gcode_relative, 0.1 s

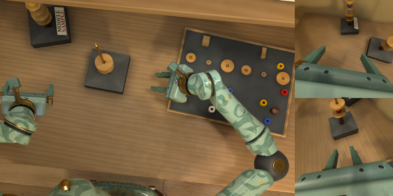R 582 -128 112, 15 69 -71, 98 -20 1, 37. L 503 248 218, 64 24 -73, 8 -97 -24, 110. Base. Camera 323 -120 1154, 19 2 -98, 10 -100 0

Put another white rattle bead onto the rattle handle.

T1 G91 G1 X-7.1 Y-24.5 Z-10.7 A-0.2 B0.1 C-0.1 S36.7
